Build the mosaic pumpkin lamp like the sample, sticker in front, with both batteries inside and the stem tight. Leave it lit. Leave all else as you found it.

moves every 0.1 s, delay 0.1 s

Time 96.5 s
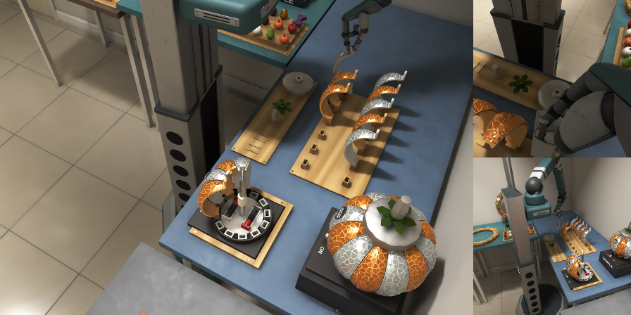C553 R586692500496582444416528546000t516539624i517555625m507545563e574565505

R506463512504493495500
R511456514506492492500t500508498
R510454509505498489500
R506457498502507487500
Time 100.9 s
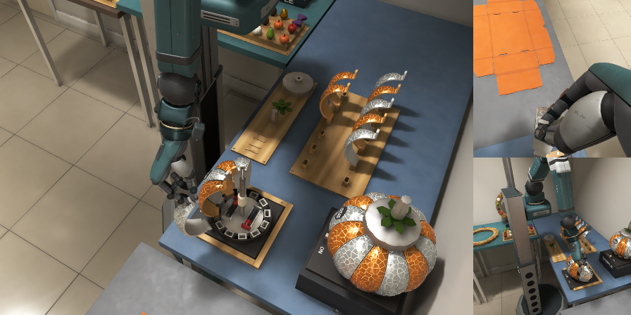C553 R475683363548583471414537465000t516539624i517555625m507545563e482547420

R500509506500499501500
R501503502
hold
hold
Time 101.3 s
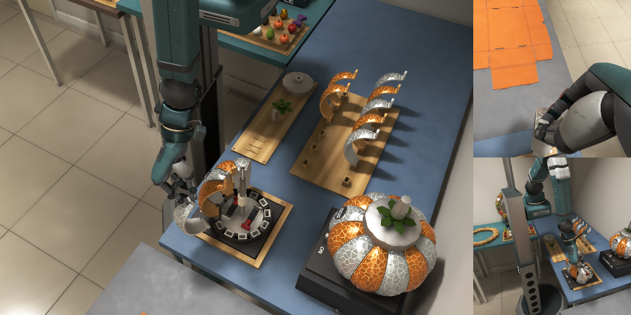C553 R475688367547584472414536463000t516539624i517555625m507545563e481550418

R504501502
R508502504500499500500
R512504505501498500500
R514506506501498499500
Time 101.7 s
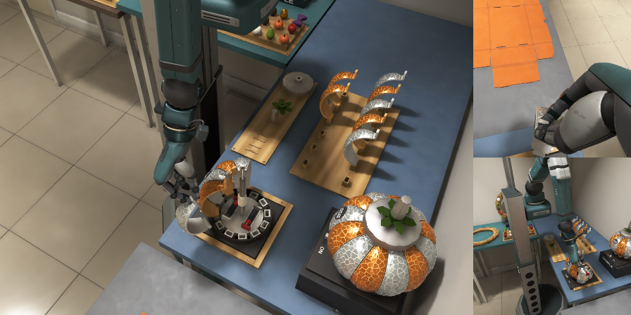C553 R477689367548584472415536462000t516539624i517555625m507545563e482551417

R512507505501498499500
R508506503
R504503502
hold
